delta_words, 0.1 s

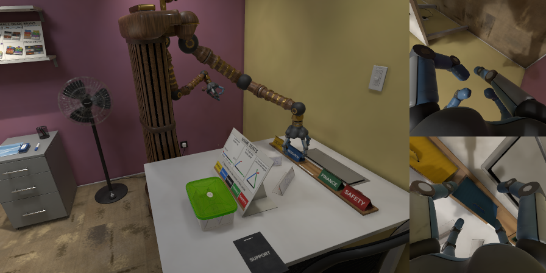R 546 754 1352, 7 100 5, 30 2 -95, 125, tips 0 -73 179, 70 0 179, 0 72 179, -69 0 178. L 104 659 2268, 47 80 -37, -86 51 -1, 15, tips 0 0 179, 35 0 132, 0 -35 132, -34 0 132. Base. Camera 814, -2 42 91, 100 5 0

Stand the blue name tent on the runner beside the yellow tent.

R right 0 tipaway 0 close 15t500502500i500500500m500498500 L right 0 tipaway 0 open 1t500500500i500500500m500500500r500500501 B500500500
